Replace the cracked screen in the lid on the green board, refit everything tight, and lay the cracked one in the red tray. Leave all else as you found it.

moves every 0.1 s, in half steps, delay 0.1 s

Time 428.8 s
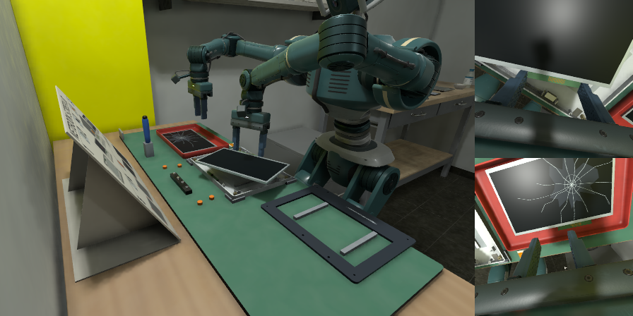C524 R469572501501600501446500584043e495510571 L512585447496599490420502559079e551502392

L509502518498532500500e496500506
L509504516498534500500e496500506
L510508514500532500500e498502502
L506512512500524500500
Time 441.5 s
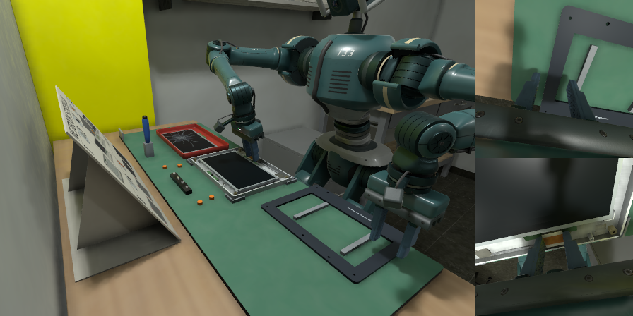C524 R517593455523596514446501584028e484517517 L572588349500600499447501585042e646522360

hold
hold
hold
hold
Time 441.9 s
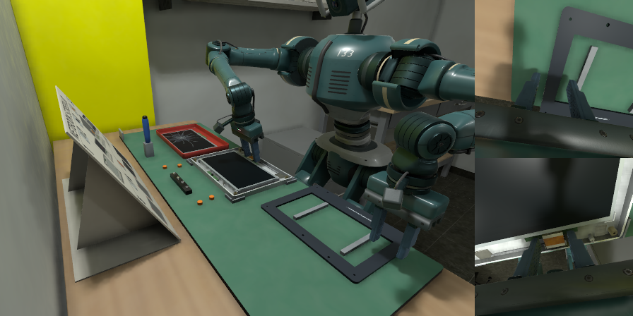C524 R517593454523596514446501584042e484517517 L572588349500600499447501585042e646522360

hold
L500514502498500500500
L500526504496500500500
L500526502
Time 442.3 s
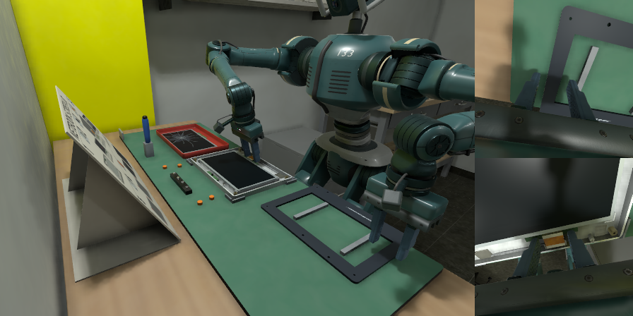C524 R517593454523596514446501584042e484517517 L572591349500600498447502585042e646522360

L500520500
hold
hold
L500500500
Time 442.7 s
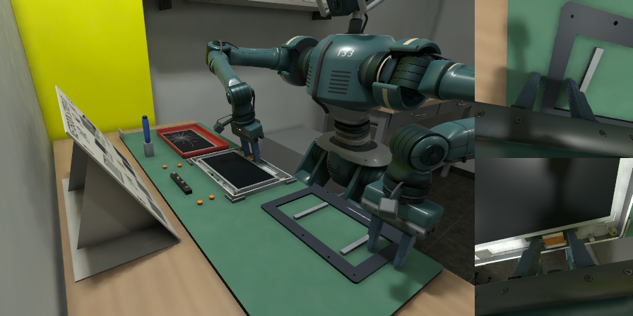C524 R517593454523596514446501584042e484517517 L572594349500600498447502585042e646522360

L500500500500500500460
L500500500500500500460
L500500500500500500460
hold
hold
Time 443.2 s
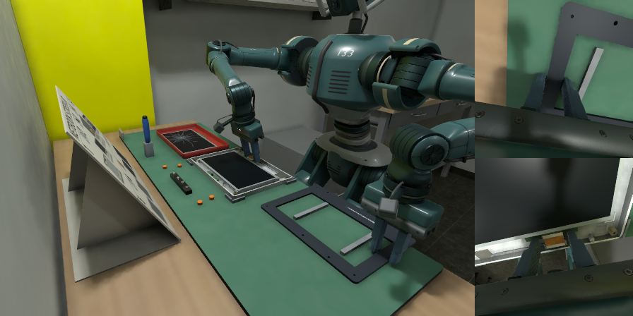C524 R517593454523596514446501584042e484517517 L572594349500600498447502585023e646522360

hold
hold
hold
hold
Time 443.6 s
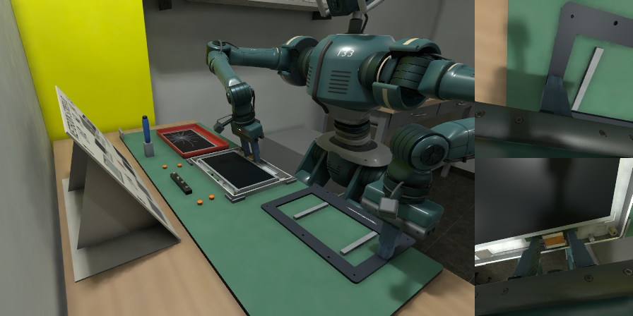C524 R517593454523596514446501584042e484517517 L572594349500600498447502585000e646522360

hold
L500486500
L500472500
L500466500
L500470500500500500540
